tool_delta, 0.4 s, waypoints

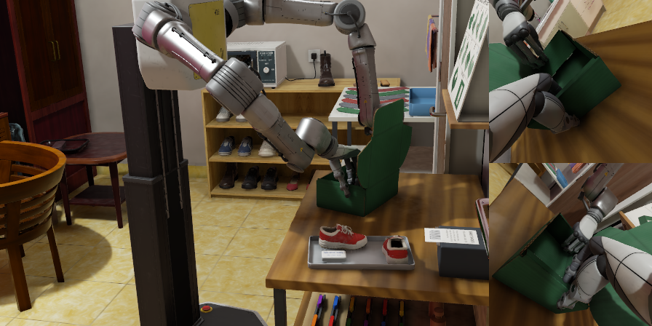R 284 598 1647, 35 93 -8, 65 -18 74, 26, tips 11 3 136, 21 41 127, 6 49 130, -11 53 131. L 392 656 1773, 17 98 -12, 61 -1 79, 3, tips 16 -34 135, 23 -53 133, 6 -54 133, -12 -54 131. Base. Camera 673, -2 30 95, 100 5 0

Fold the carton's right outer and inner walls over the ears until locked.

R499501504502502497477t501543496i499494497m500497499r500499500 L503498508501500501497t507452475i498517492m500507496r500506497 B500500500
